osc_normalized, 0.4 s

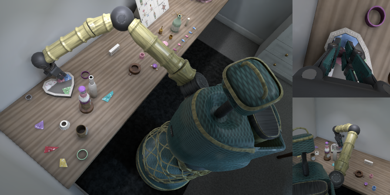R 844 -432 64, -21 -24 -95, -76 65 1, 13. Base. Camera 538 294 1154, -19 -45 -87, -98 8 17

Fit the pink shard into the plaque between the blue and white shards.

[0.001, 0.002, -0.061, 0.000, 0.000, 0.000, 0.86, 0.000, 0.000, 0.000]
